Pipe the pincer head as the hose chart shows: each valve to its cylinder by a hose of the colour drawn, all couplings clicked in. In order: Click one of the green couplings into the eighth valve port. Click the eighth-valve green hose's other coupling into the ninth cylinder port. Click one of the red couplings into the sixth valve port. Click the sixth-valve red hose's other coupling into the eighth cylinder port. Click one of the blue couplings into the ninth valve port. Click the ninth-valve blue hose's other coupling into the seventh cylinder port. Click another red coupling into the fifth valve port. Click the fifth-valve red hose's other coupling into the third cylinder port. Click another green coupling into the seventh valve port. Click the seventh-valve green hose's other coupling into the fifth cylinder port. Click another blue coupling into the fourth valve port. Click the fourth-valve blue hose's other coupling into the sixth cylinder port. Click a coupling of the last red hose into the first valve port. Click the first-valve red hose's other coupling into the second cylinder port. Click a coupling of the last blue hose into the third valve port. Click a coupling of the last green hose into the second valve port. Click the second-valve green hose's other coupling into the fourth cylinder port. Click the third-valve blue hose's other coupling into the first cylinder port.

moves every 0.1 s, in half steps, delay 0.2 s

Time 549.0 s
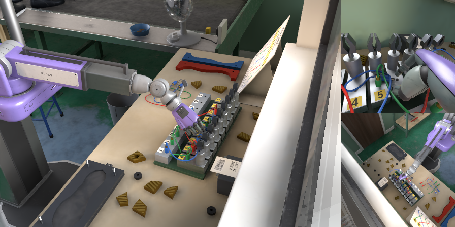C538 R518726515548586515544491410006t515530622i516564622m506536586r491532579l482532571e454684536

R508500498501490496500t500501500
R516500496503480493500
R516502498502478491500
R511500504501482494500i499503501
R508502506501490496500i500499500
R508502506t500505499i500499500r500500499l501500499
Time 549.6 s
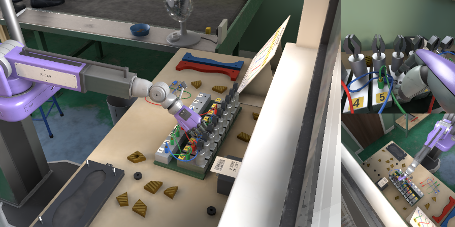C538 R521726516550584522554490417005t515530622i515565623m506536586r491531578l481532571e454686532

R505504505t501511497i501493499m500499496r500499496l501499497
R503506503t501510497i501493499m500498496l502499496
R498508500t500497501i500499500m500500501r500500501l500500501
R498508500t500493502i500501500r500501502
Rt499492502
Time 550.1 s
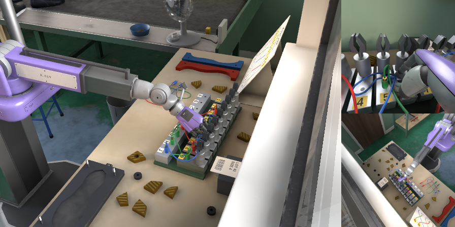C538 R522727517550583523555490417000t516538620i516563622m506535584r492531576l482531568e455687532

Rt498491503
Rt499498501i501495499r500500499
Rt499502500i501491498m500499497r500499496l501500498
Rm500498496l502499496
Rm500498496r500499496
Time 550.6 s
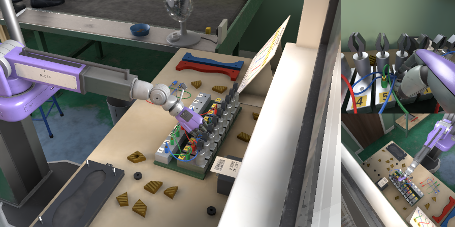C538 R522727516550583523555490417000t517538620i516562622m506536586r492531577l482532570e455687532

Rm500498496r500499496l501499496
Rm500499496r500499496
Rr500499496l501500498
hold
R500500498m500500498r500500497
R499494496498498500500
R501492496495492505500
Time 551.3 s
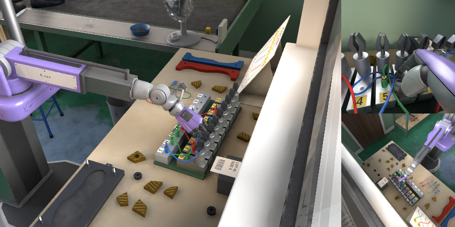C538 R522727516550583523555490417000t517538620i516562622m506533579r492530571l483531563e455687532

R505490497490486509500t500503499m500500499l501500500
R508492500490486509500t500503499i500497499m500500498r500500496l501500499
R507496505493490506500t500501500i500499500
R503502505
R500504502
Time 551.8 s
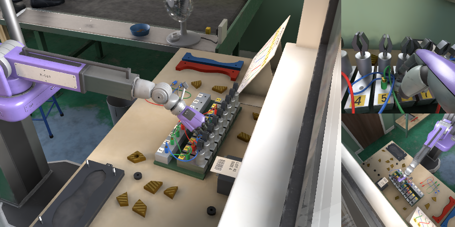C538 R523726516544587522563488423000t516537621i516558621m506533577r492530569l483531562e458685531

R498506500t500503499i500497499r499500499
R498508500t500505499i501495499m500500501
Rt500506499i501493498m500500499r499500498
Rl501500500
hold
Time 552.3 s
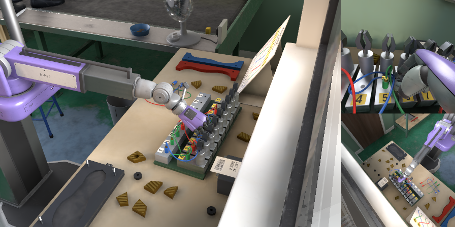C538 R524727517543587522564488424000t516539620i516560622m506533576r492530569l483530561e458685531

hold
Rm500500501r500500499l501501501
Rl501501502
Rr499500500
R500504500
R498496498
R494490493t500503499i501494499m500500502r500500501l501500502
R487482487t499499500i500498500m500501505r500501503
R480474484496494501500t499494501i499504501m500502508r500500505l501500505
